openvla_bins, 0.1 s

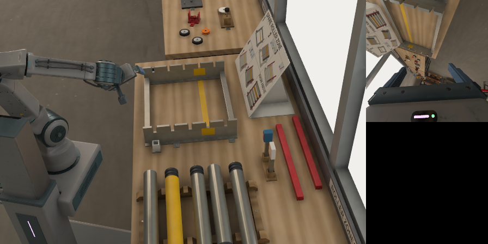R -198 -152 1776, 21 1 98, -87 46 19, 110. Base. Camera 1367, -7 -75 -66

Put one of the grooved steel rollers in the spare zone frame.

128 128 128 128 128 128 255 128 128 125
